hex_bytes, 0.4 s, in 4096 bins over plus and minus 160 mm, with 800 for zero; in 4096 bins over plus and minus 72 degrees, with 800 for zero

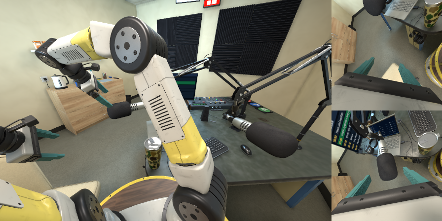R -320 219 566, 23 82 53, 46 39 -80, 110. L -452 345 338, -1 77 64, 53 55 -65, 84. Camera 660, 0 46 89, 100 0 0

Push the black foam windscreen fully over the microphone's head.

7FC8037D88008008000007FF8008008008008003CB
